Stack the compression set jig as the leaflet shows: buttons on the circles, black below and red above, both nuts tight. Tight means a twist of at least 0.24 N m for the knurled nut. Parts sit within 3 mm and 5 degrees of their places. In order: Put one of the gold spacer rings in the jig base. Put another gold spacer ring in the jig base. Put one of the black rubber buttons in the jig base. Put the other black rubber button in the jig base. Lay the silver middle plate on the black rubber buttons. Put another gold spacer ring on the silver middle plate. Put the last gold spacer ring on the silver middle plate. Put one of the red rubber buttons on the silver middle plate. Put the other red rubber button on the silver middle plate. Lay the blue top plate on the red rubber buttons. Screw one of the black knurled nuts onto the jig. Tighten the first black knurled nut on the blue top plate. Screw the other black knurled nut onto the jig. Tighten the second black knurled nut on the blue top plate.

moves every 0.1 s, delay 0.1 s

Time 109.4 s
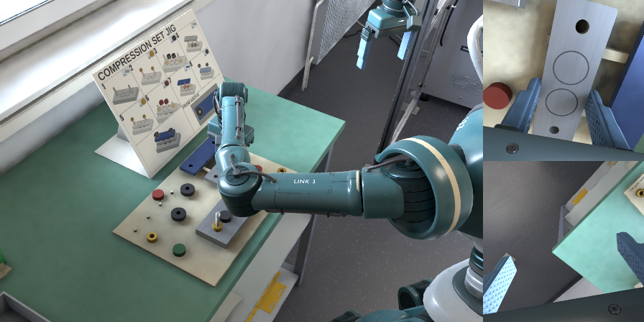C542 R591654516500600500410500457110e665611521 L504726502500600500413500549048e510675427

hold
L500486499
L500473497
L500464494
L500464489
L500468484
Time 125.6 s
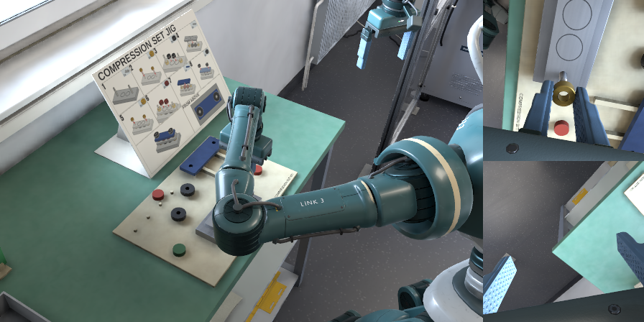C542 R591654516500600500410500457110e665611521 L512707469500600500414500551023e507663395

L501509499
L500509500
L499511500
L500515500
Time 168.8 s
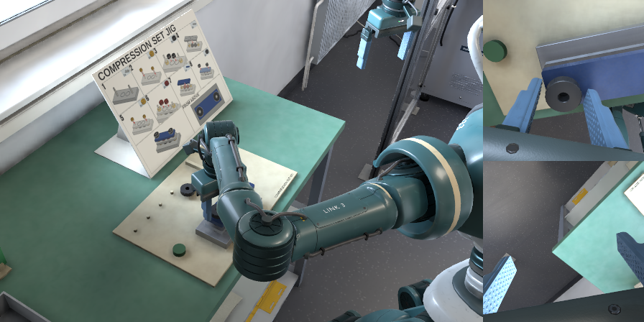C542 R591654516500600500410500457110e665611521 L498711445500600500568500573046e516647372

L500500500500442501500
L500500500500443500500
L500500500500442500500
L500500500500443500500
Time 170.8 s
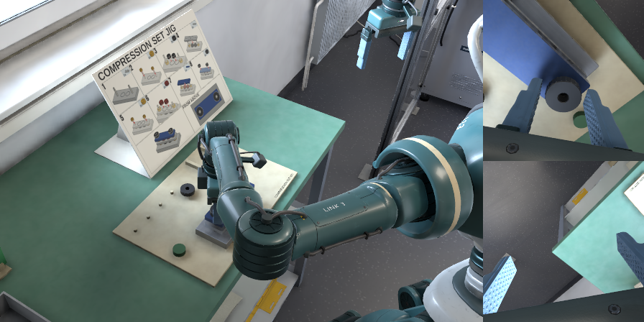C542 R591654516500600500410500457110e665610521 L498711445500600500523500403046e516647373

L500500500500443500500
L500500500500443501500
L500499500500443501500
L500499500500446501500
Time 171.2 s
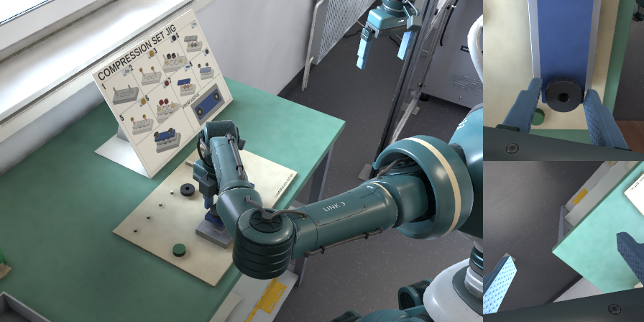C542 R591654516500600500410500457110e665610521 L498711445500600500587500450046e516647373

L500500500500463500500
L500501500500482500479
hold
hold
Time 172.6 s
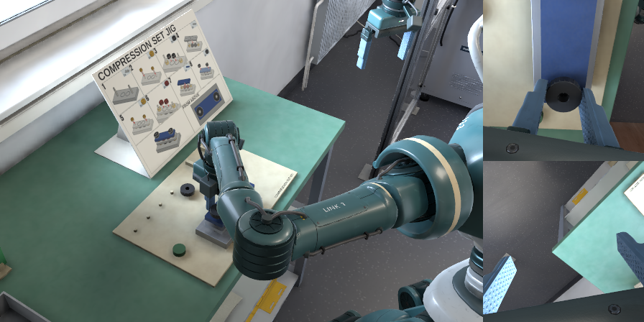C542 R591654516500600500410500457110e665610521 L498711445499600500563500422035e516647372

L500500500500558499500
L500500500500557499500
L500500500500557499500
L500500500500558500500
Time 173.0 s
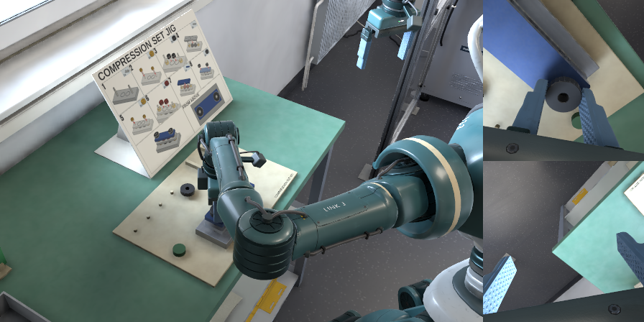C542 R591654516500600500410500457110e665610521 L498711445500600500485500401035e516647373

L500500500500558500500
L500500500500558500500
L500500500500558499500e500503499
L500500500500557499500
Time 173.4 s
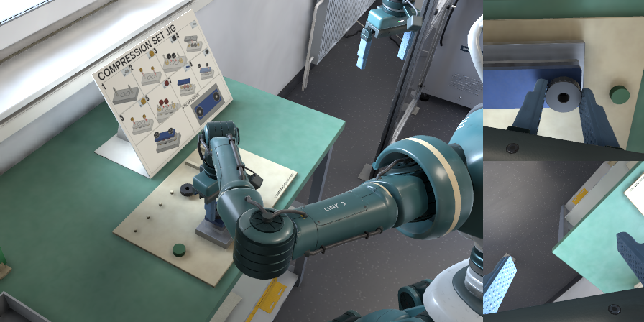C542 R591654516500600500410500457110e665611521 L498711445500600500417500444035e516647372

L500500500500557499500
L500500500500558499500
L500500500500558499500
L500500500500557499500
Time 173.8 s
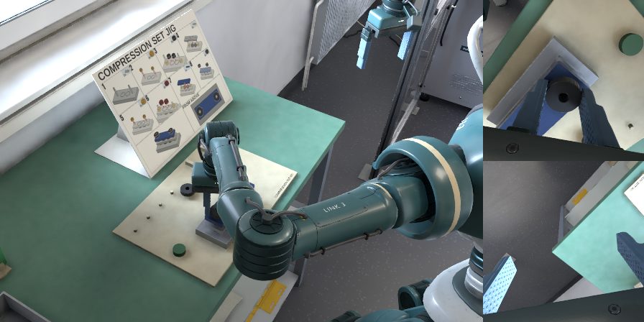C542 R591654516500600500410500457110e665611521 L498711445500600500403500523035e516647372

L500500500500558499500
L500500500500557499500
L500500500500558500500
L500500500499557500500
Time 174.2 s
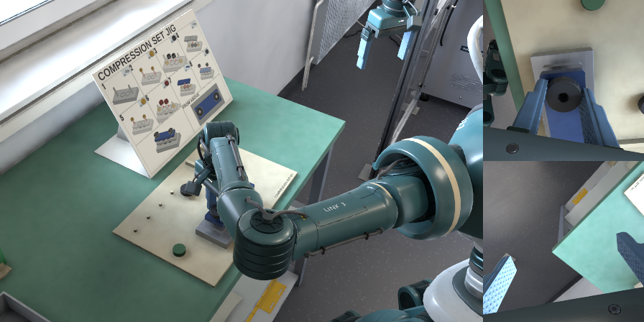C542 R591654516500600500410500457110e665611521 L498711445500600500451500587035e516647372

L500500500499557500500
L500500500500557499500e499504501
L500500500500557499500
L500500500500556499500
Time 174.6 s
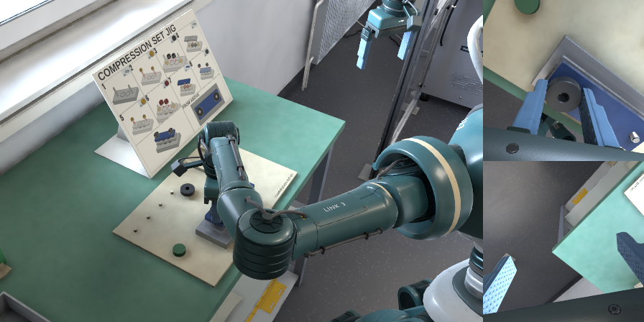C542 R591654516500600500410500457110e665610521 L498711445500600500530500595035e516648373

L500500500500546500500
L500500500500533500500
L500500500500519500500
hold
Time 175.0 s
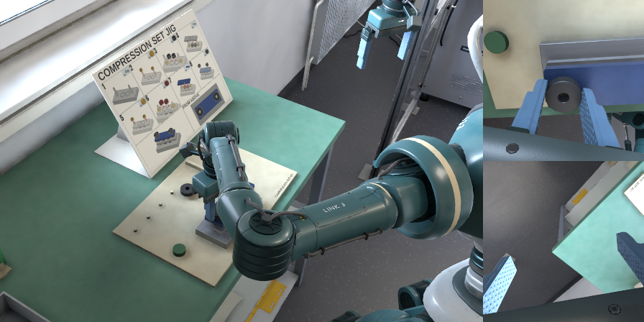C542 R591654516500600500410500457110e665610521 L498711445500600500578500563036e516647372

hold
hold
L500500500500514500500
L500500500500525500500
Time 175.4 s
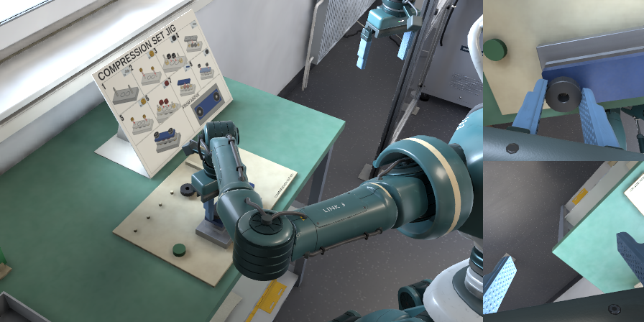C542 R591654516500600500410500457110e665610521 L498711445500600500580500559035e516647373

L500500500500520500500
hold
hold
hold
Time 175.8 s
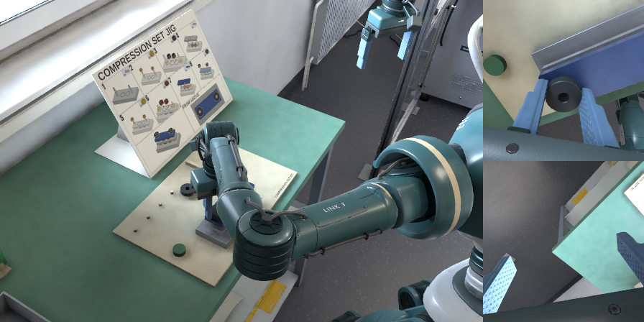C542 R591654516500600500410500457110e665610521 L498711445500600500591500540034e516647372

L500500500500501500511
L500500500500497500500
L500500500500480500500
L500500500500462501500
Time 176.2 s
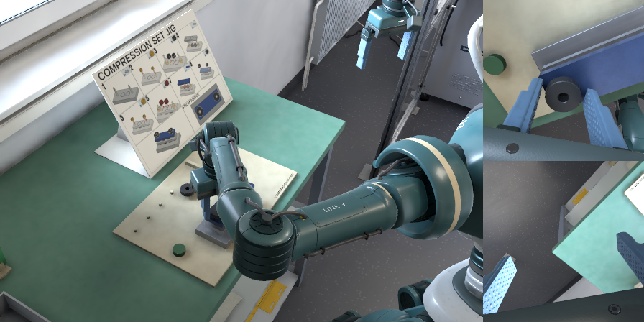C542 R591654516500600500410500457110e665610521 L498711445500600500587500550045e516647372

L500500500500452501500
L500500500500450500500
L500500500500449500500
L500500500499449500500
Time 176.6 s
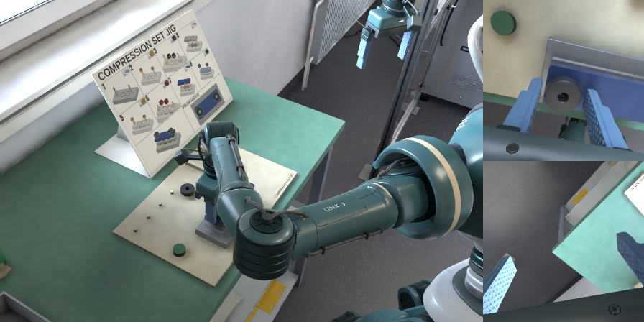C542 R591654516500600500410500457110e665610521 L498711445500600500533500594045e516647372

L500500500499449500500
L500500500500452501500
L500500500500468501500
L500500500500485500479
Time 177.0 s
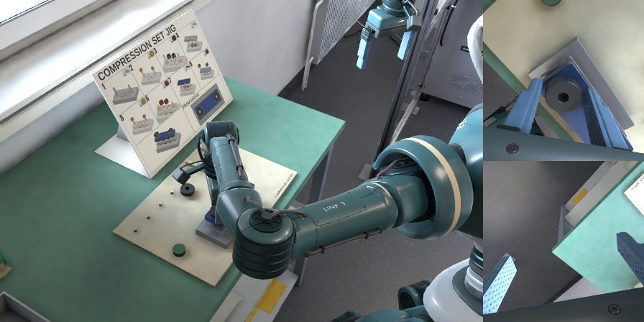C542 R591654516500600500410500457110e665610521 L498711445500600500474500597045e516647373

L500500500500495500500
hold
hold
L500500500500520499500e500503499
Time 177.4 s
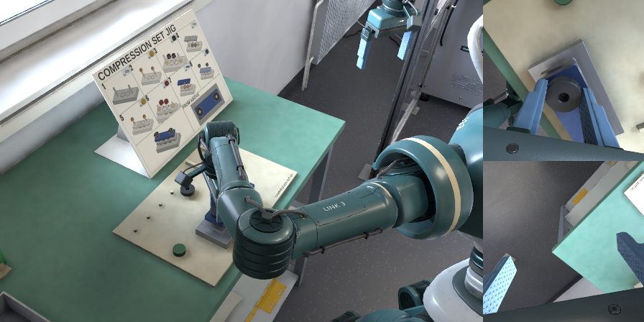C542 R591654516500600500410500457110e665610521 L498711445500600500467500594035e516647373

L500500500500536499500
L500500500500529500500
L500500500500513500500
hold
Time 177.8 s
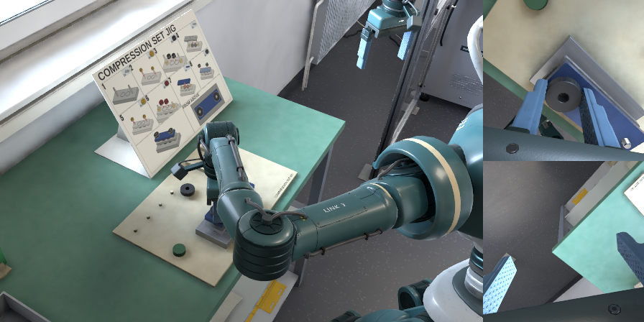C542 R591654516500600500410500457110e665611521 L498711445500600500501500600035e516647372

hold
L500500500500515500500
L500500500500528500500
L500500500500522500500
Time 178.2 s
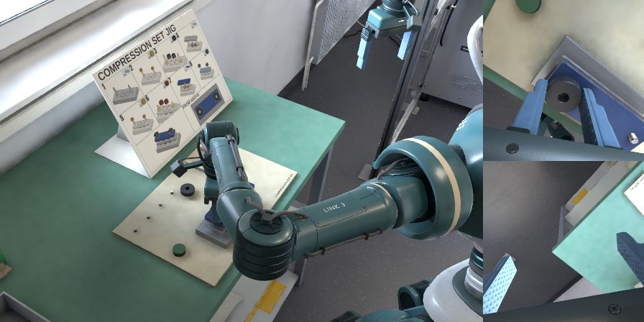C542 R591654516500600500410500457110e665611521 L498711445500600501521499598035e516647372

L500500500499509500500
hold
hold
L500500500500501500515
hold
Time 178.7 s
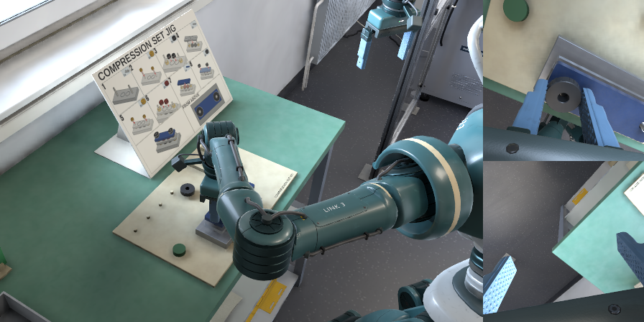C542 R591654516500600500410500457110e665611521 L498711445500600500528500596035e516647372

hold
hold
L499495501
L498485504
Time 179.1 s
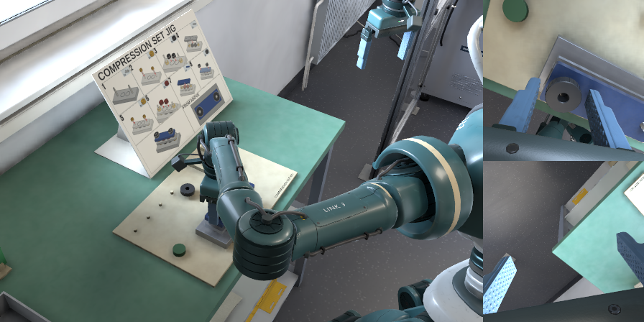C542 R591654516500600500410500457110e665611521 L498711445500600500528500596050e516647373

L494479510500497500500
L490481518500491500500
L483489528500486500500
L478496537500485500500
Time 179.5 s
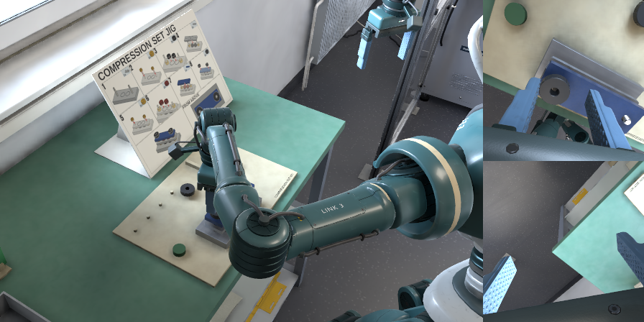C542 R591654516500600500410500457110e665611521 L495704450500600500520500598050e512653379

L475500541500485501500
L476503540499485501500e489524546
L479507536500484501500
L481512531500484501500
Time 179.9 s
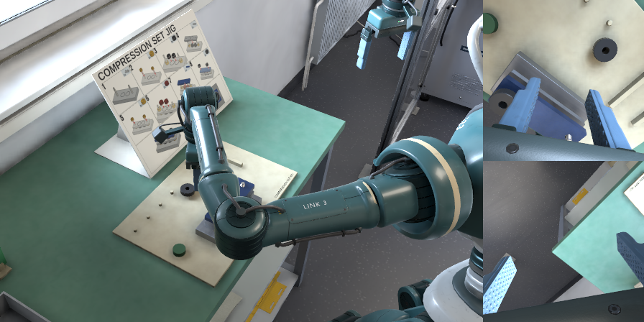C542 R591654516500600500410500457110e665611521 L486704464500600500501500600050e507662394

L485519524500485501500
L488524518500485501500
L492526512500485501500
L496526506500485501500
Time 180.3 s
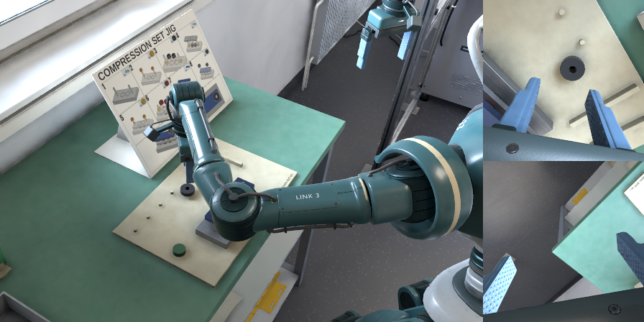C542 R591654516500600500410500457110e665611521 L479712476500600500476501597050e506668407

L498519503500488501500
L499509501
L500502500501498500500
L500500500
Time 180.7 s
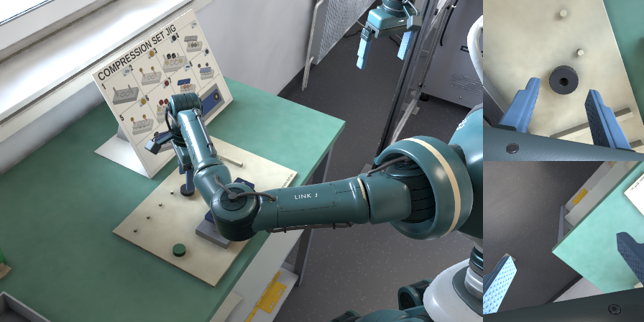C542 R591654516500600500410500457110e665611521 L478719477500600499463501593050e507670408

hold
L500506500
L500516500
L500523500
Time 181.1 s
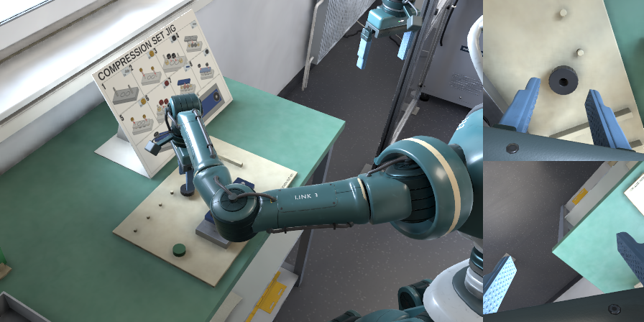C542 R591654516500600500410500457110e665611521 L478720477500600500463500593050e507671407

L500522500
L501515500500500500476
hold
L500501500
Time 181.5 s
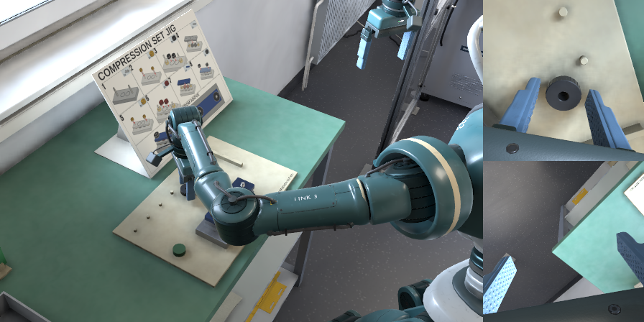C542 R591654516500600500410500457110e665611521 L478728477500600500463500593043e507672408

hold
hold
hold
hold
L500486500
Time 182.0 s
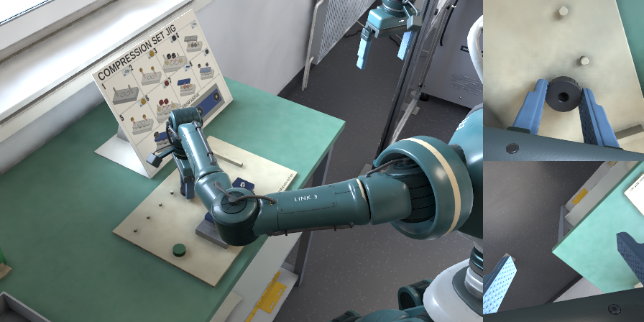C542 R591654516500600500410500457110e665611521 L478728477500600500463500593035e507672408

L500471500500499500500
L503460499500494500500
L507458499500488500500
L511461497500485500500
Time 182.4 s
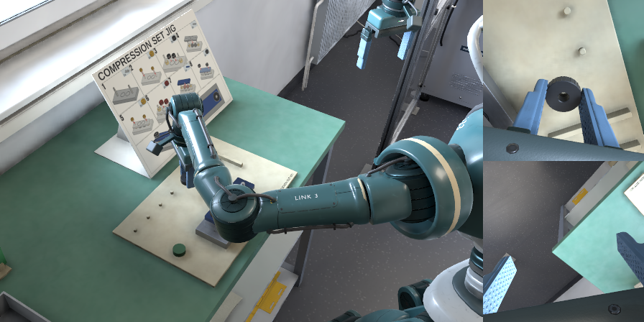C542 R591654516500600500410500457110e665611521 L479716477500600500458500591035e507670407

L517467496500485500500
L523476494499485500500
L527483494499485500500
L533490492500485500500
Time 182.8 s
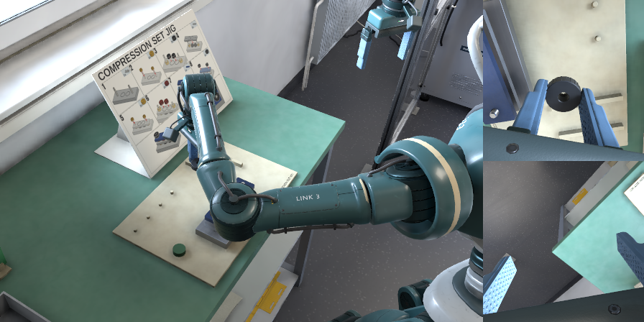C542 R591654516500600500410500457110e665611521 L488703475499600500437500577035e506666404

L539495490500485499500
L545500489500484499500
L546505489500484499500
L536511491500485500500
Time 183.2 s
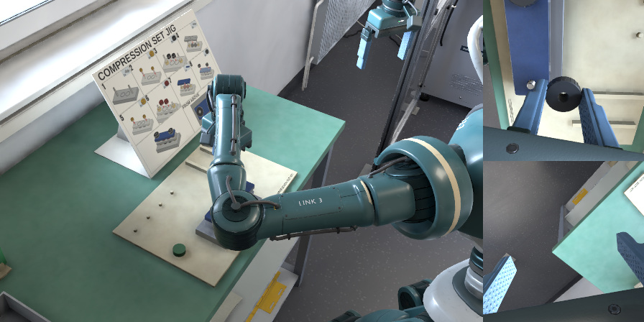C542 R591654516500600500410500457110e665611521 L503702471499600500423499564035e507665399

L522513494500486499500
L510511497500491499500
L503505499
hold
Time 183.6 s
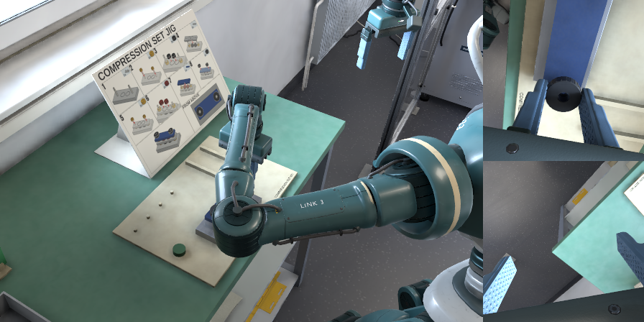C542 R590654516500600500410500457110e665611521 L512707469500600500414500550035e507664395

L500500501500500500500
hold
hold
L500502500
L501505499
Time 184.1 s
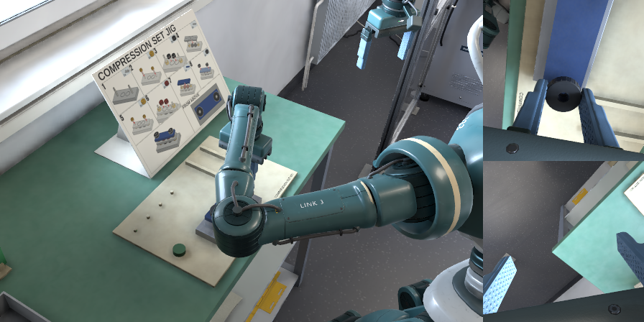C542 R591654516500600500410500457110e665611521 L512707469500600500414500550035e507664395

L501506499
L500505500
L500505500
L500505500
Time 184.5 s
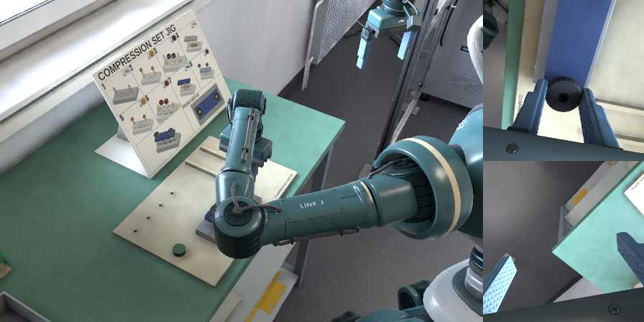C542 R591654516500600500410500457110e665611521 L512709469500600500414500550035e508665395

hold
hold
L500500500500523500500
L500500500500546500500e500498500
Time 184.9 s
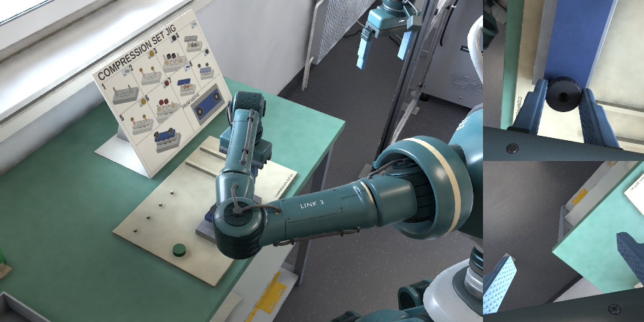C542 R591654516500600500410500457110e665611521 L512710469500600500415500552035e508665395

L500500500500557500500
L500500500500557499500
L500500500500558499500
L500500500500558499500
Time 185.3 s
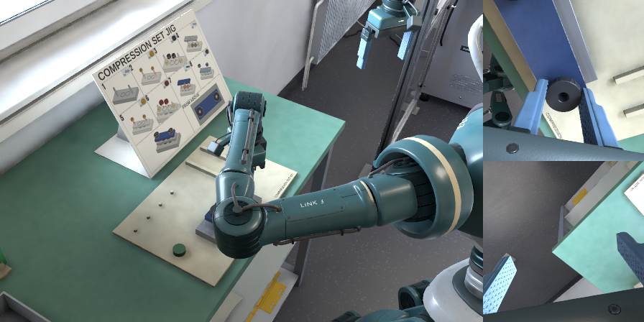C542 R591654516500600500410500457110e665610521 L512710469500600500479500598035e508664394

L500500500500558500500
L500500500500558500500
L500500500500558500500
L500500500500558499500
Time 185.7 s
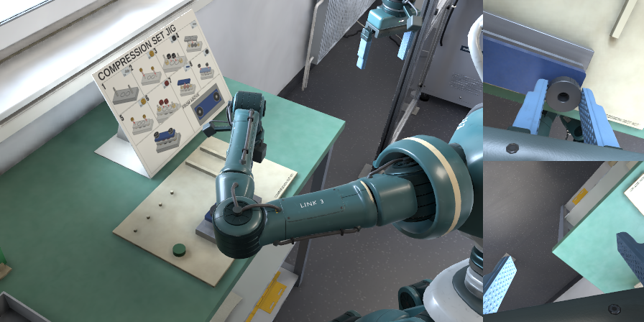C542 R591654516500600500410500457110e665610521 L512710469500600500557500582035e508664395

L500500500500559499500e499495500
L500500500500554499500
L500500500500535500500
L500500500500514500500
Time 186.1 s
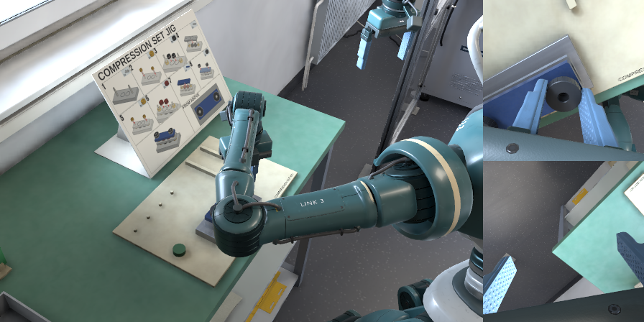C542 R591654516500600500410500457110e665611520 L512710469500600500598500517035e507663395

hold
hold
L500500500500500500511
L500500500500496500500
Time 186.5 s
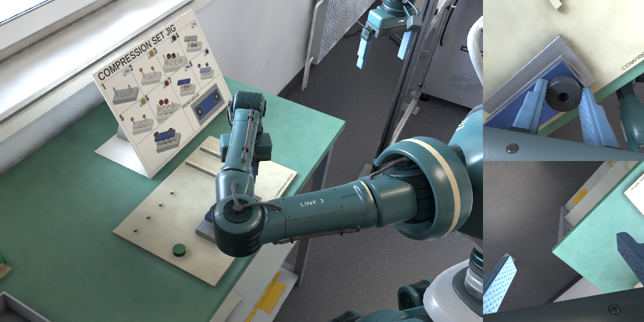C542 R591654516500600500410500457110e665611520 L512710469500600500599500512035e507663395

L500500500500477500500
L500500500500457500500
L500500500500446500500
L500500500500443501500
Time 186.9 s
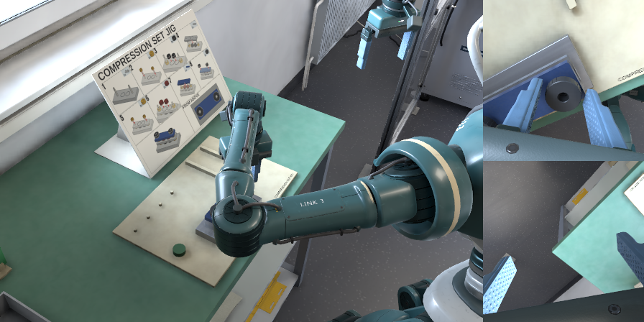C542 R591654516500600500410500457110e665611520 L512710469500600500586500550046e507664395

L500500500500442501500
L500500500500443501500
L500500500500443500500
L500500500500443500500
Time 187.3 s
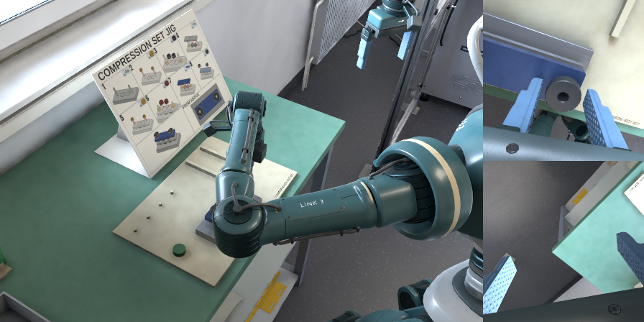C542 R591654516500600500410500457110e665611520 L512710469500600500522500598046e507664395

L500500500500442501500
L500500500500442501500
L500500500500443500500
L500500500500443500500
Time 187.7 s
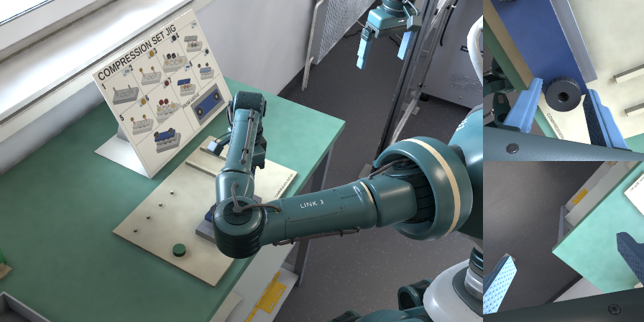C542 R591654516500600500410500457110e665611520 L512710469500600500443500582046e507664395

L500500500500443500500
L500500500500443501500
L500500500500442501500
L501500500500443500500e500497500
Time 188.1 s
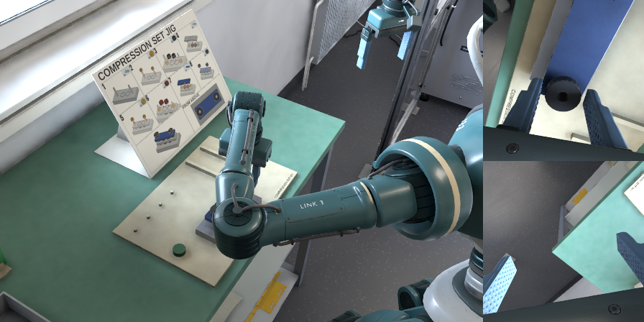C542 R591654516500600500410500457110e665611520 L512710469500600500401500514046e507665395

L501500500500443500500
L500500500500443500500
L500501500500443501500
L500500500500442501500
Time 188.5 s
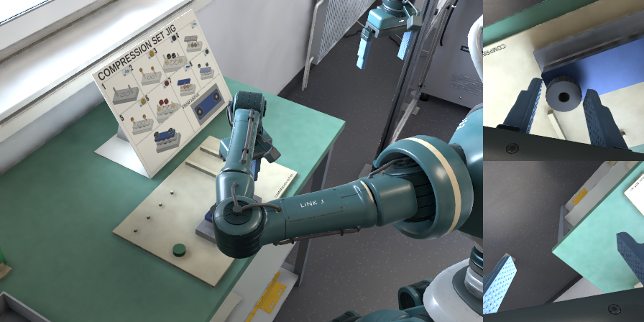C542 R591654516500600500410500457110e665610521 L512710469500600500422500438046e508664395

L500500500500442500500
L500500500500443500500
L500500500500443501500
L500500500500443501500
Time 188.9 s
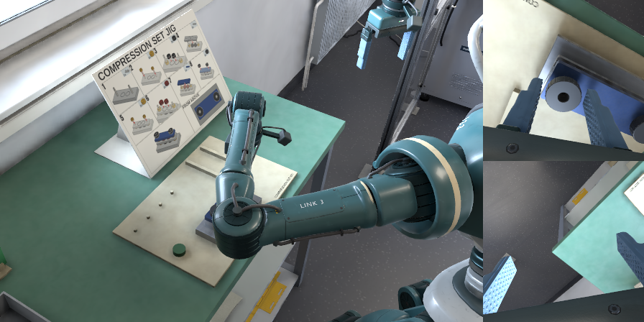C542 R591654516500600500410500457110e665610521 L512710469500600500493500400046e508665395

L500500500500443501500
L500500500500442500500
L500500500500442500500
L499500500500447501500e499495498
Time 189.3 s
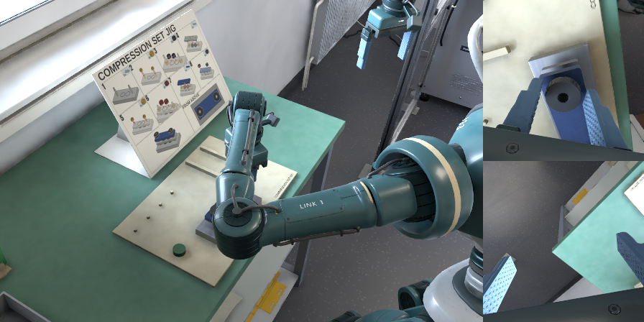C542 R591654516500600500410500457110e665610521 L512710469500600500568500427046e508666395

L500500500500464501500
L500499500500482500479
hold
hold
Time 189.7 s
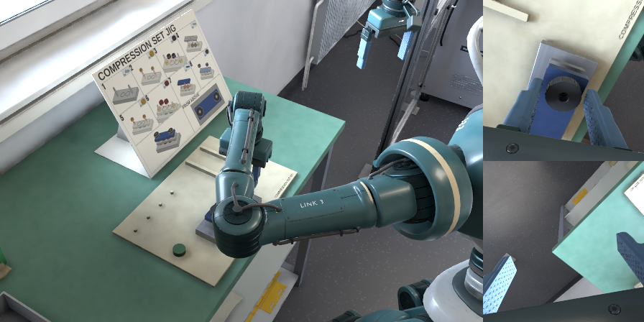C542 R591654516500600500410500457110e665611520 L512710469500600499593500464038e507664395

hold
hold
hold
L500500500501523500500
L500500500501546500500
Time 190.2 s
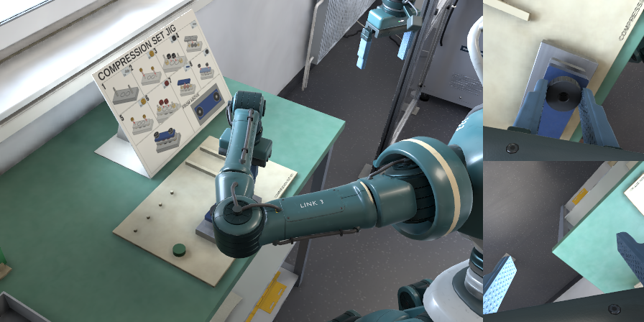C542 R591654516500600500410500457110e665611520 L512710469500600500592500462034e507664395

L500501500500557500500
L500501500500557500500
L500501500500558499500
L500501500500558499500
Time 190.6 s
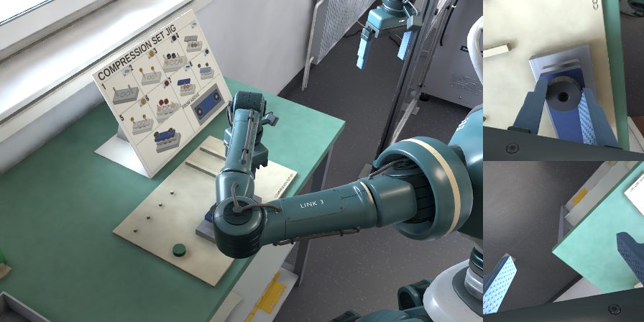C542 R591654516500600500410500457110e665611520 L512710469500600500536500407034e507664395

L500501500500558499500
L500501500500558499500
L500501500500558499500
L500501500500557499500
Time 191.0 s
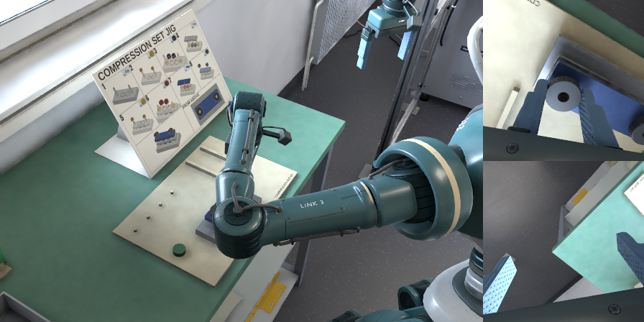C542 R591654516500600500410500457110e665611520 L512710469500600500456500410034e507665395

L500501500500557499500
L500501500500558499500
L500500500500558499500
L500500500500558499500
